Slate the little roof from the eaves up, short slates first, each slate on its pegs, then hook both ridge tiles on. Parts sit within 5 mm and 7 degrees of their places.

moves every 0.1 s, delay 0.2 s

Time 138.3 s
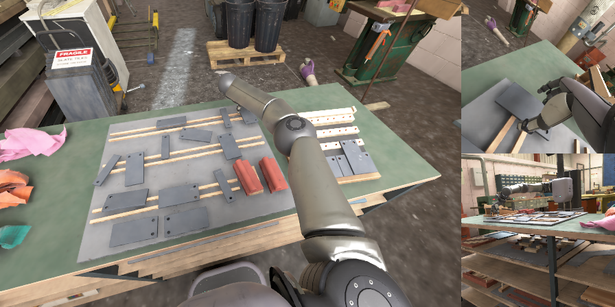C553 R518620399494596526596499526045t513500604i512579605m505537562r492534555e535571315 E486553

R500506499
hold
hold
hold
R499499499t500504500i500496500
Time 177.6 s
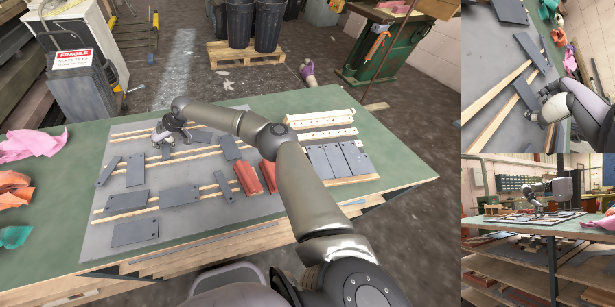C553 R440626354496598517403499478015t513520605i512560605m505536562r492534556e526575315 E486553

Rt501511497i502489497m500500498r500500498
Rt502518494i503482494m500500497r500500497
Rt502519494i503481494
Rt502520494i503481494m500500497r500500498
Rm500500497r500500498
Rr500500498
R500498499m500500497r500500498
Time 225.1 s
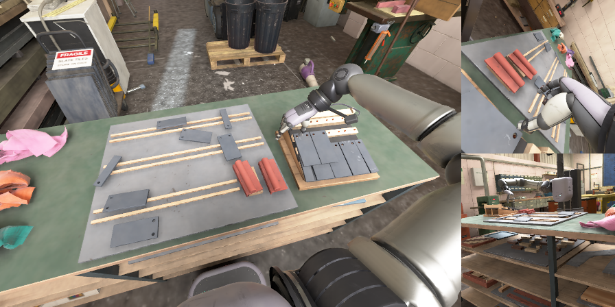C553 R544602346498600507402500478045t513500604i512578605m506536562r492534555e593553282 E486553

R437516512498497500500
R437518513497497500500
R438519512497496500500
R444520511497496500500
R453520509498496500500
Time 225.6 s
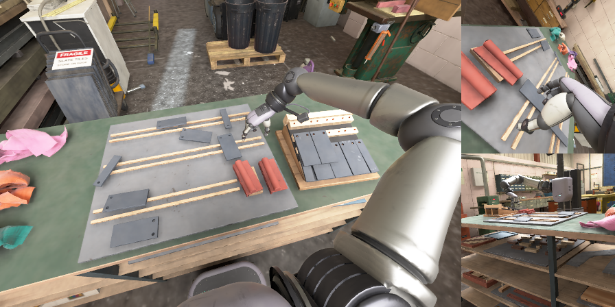C553 R518608351499600503404500473045t513500604i512578605m506536562r492534555e577548297 E486553

R467519506
R479516503
R489510501500499500500
hold
hold
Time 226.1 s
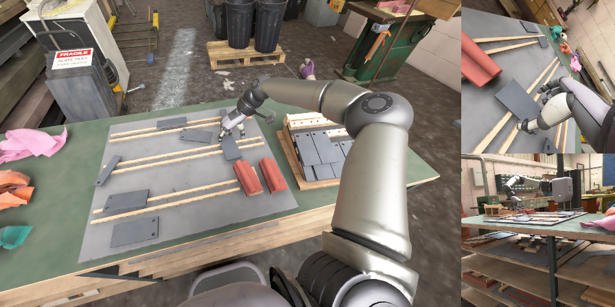C553 R500616355499600500405499469045t513500604i512578605m506536562r492534555e562551307 E486553

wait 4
R500499499
hold
R500499498
hold
hold
hold
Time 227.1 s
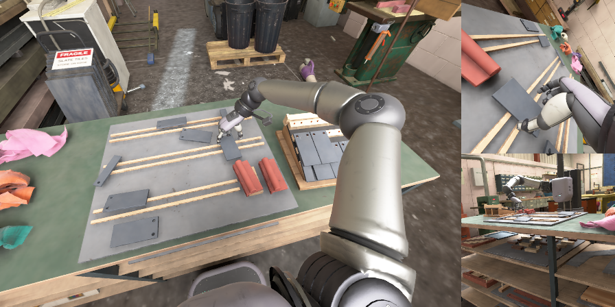C553 R499618355499600500405499468045t513500604i512578605m506536562r492534555e561551308 E486553

R500507499
R500515499500501500500
R500518499
R500515499
R499510499
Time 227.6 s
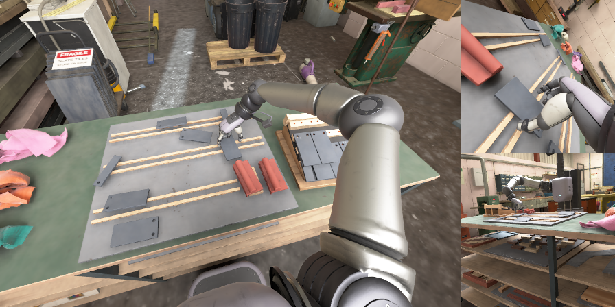C553 R499621355499600500405499469045t513500604i512578605m506536562r492534555e561552308 E486553

R499506498
R499503499
hold
hold
hold
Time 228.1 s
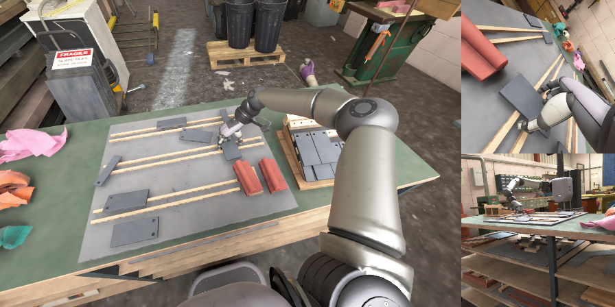C553 R499624355499600500405499469045t513500604i512578605m506536562r492534555e561554309 E486553

Rt500504500i500497500
Rt500505500i500496500
Ri500496500
Rt500504500i500496500
Rt500504500i501496500
Ri501495500
Rt500500501i500499500
Rt500506500i500493500m500500499r500500499
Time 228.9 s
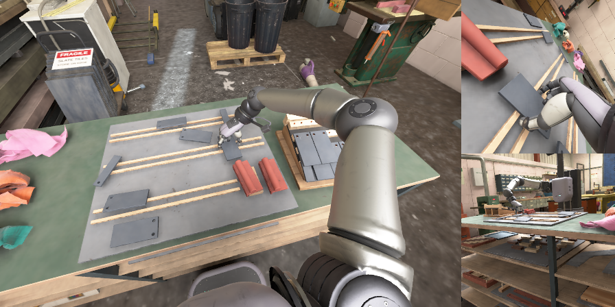C553 R499625355499600500405499469037t513506604i513574605m506536562r492534555e561554309 E486553

Rt501513500i501487500m500500497r500500498
Rt501518498i501483499
Rm500500497r500500497
Rt501517498i501483498m500500497
Rr500500498
Rm500500497r500500498
R499498499r500500498
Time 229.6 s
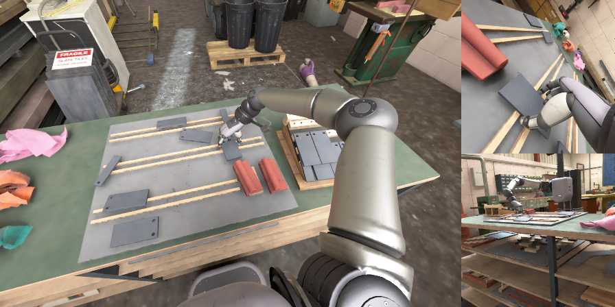C553 R499625355499600500405499469035t513507605i512572605m506537558r492534552e561554309 E486553

R499496499
R500492499m500500498r500500498
R501484498
R503476498
R510466497m500501499r500501499
R518459496500501499500
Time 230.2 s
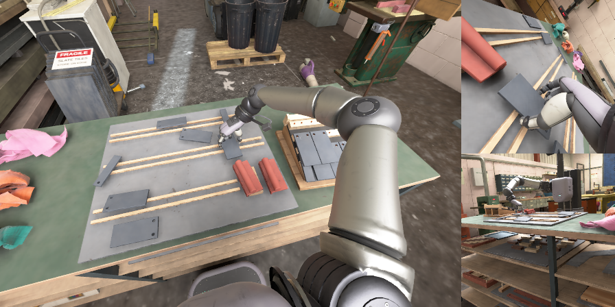C553 R499622355499600500405499469035t513507605i512572605m506537554r492534549e561553308 E486553

R532456494500502499500
R543457492500503500500
R553462491500503500500r500501499e540493473
R558467490500504500500
R561473490
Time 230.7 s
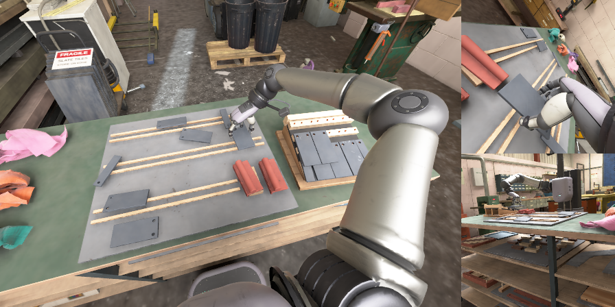C553 R511606353500600500404500471035t513507605i512572605m506537553r492535548e569546302 E486553

R562477490500503500500
R563480489500503500500
R565482489500503500500
R566484489500503499500
R566487490499503499500
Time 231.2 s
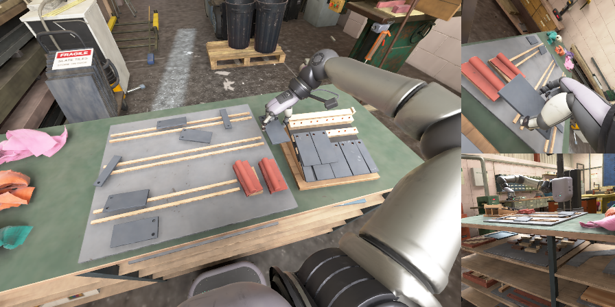C553 R537595349499600500403499476035t513507605i512571605m506537553r492536547e585547290 E486553

R566489491499503499500
R566492491500503500500
R567494491500503500500
R567498492500503500500
R566506494500504499500
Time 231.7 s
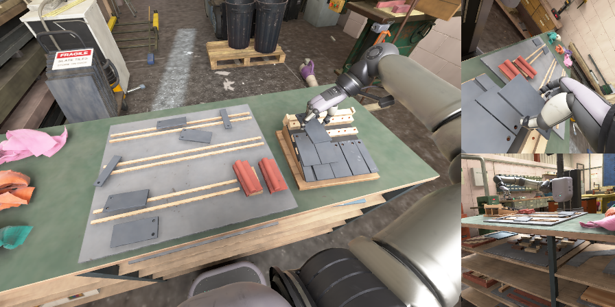C553 R564591345499600500402499480035t513507605i512571605m506537553r492536547e594553281 E486553

R563515496500504499500
R550526500500504499500
R536532503
R519531505
R508525505
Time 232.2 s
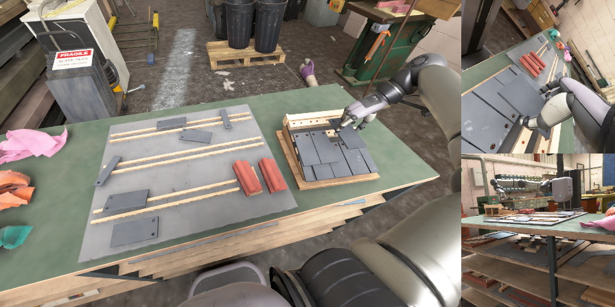C553 R590596344498600500401498486036t513507605i512571605m506537553r492536547e597557278 E486553

R502515503
hold
hold
hold
hold
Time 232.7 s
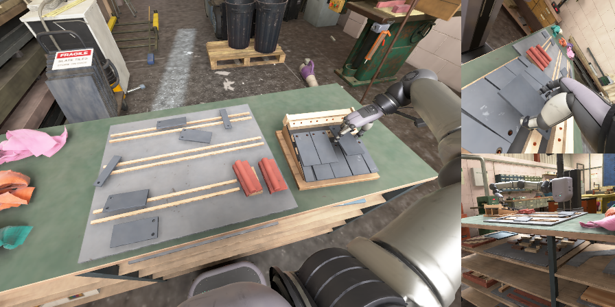C553 R593605345499600500401499486036t513507605i512571605m506537553r492536547e596559281 E486553

hold
hold
R498498499
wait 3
R499504500
R499509501
R499511501
R499510501
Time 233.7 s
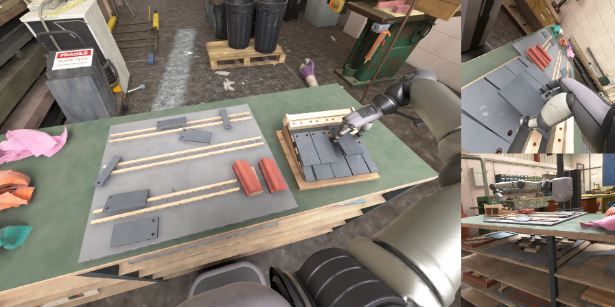C553 R593605345499600500401499486036t513507605i512571605m506537553r492536547e596559281 E486553

R498506501
R498504500
R498502500
hold
hold
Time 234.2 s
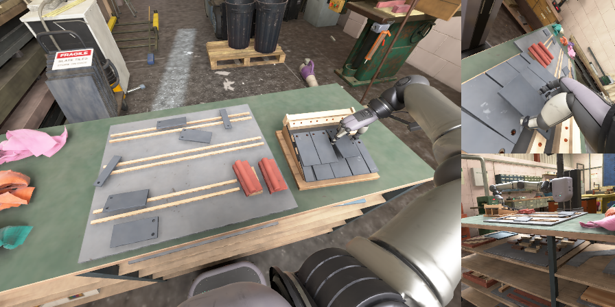C553 R593609346499600500401499486036t513507605i512571605m506537553r492536547e595560282 E486553

hold
Rt499513499i501488499
Rt500504500i501496500
Rt500499500i500501500
Rt501498500i500502500
Rt500497500i499503500
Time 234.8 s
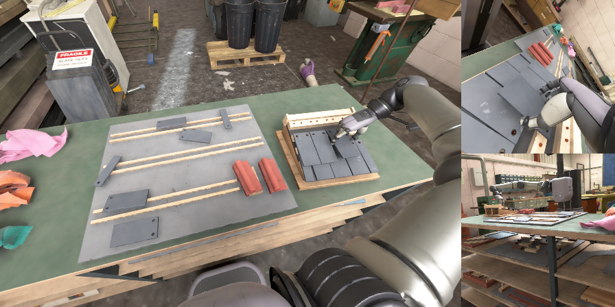C553 R593610346499600500401499486036t512506604i512572605m506537553r492536547e595560282 E486553

Rt500496500i500504500
Rt500495500i500505500m500499504r500499504
Rt500497500m500500505r500498505
Rm500500505r500498505
Rm500500505r500499505
